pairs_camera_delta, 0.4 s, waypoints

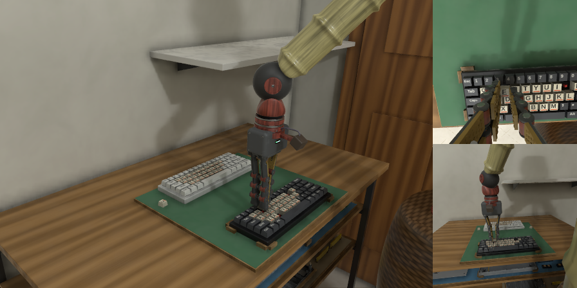R 111 127 878, -2 93 37, 68 -26 69, 14. Camera 512, 2 -93 -37

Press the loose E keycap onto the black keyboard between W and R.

position x=+1 y=+3 z=+0 rotation rx=-0.1 ry=+0.1 rz=-0.3 grip=-3
